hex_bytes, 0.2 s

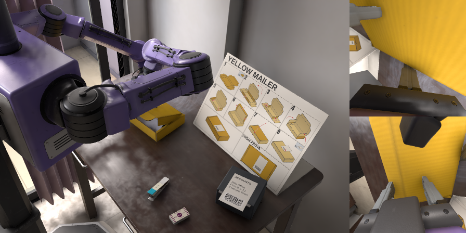R -103 852 1000, -19 96 -21, 65 28 71, 70. L -43 918 1125, 44 84 -32, -59 54 60, 0. Base. Camera 957, 0 67 74, 100 0 0

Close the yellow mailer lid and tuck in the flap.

7FF80180080D8198194087F97F58087FF81081AFFF800800800
